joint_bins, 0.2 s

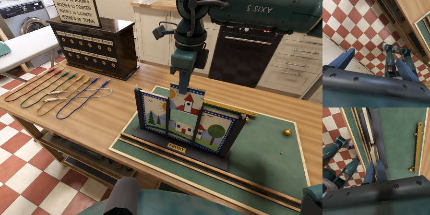R joints 107 39 -95 104 -76 93 9, 438 -144 1068, 0 0 -100, 83 -56 0, 7. L joints 10 119 5 120 123 -89 28, 316 373 1135, 0 0 -100, 0 -100 0, 110. Torso joints 408. Base. Head -11 45. Camera 109 -16 1338, 69 -13 -71, -19 -98 0

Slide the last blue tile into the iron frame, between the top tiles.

121 129 117 133 119 114 130 1 129 128 128 128 129 127 128 255 127 128 128 128 128 128
